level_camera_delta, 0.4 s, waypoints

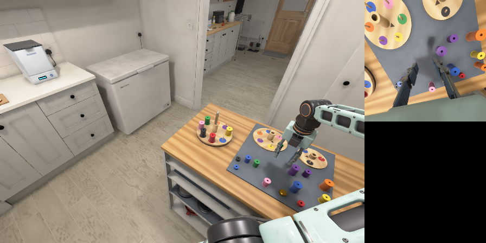R 467 602 451, 6 100 5, 71 -1 -70, 48. Base. Camera 1581, 0 65 76, 100 0 0

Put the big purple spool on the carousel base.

R560502470501507499500 B500500500
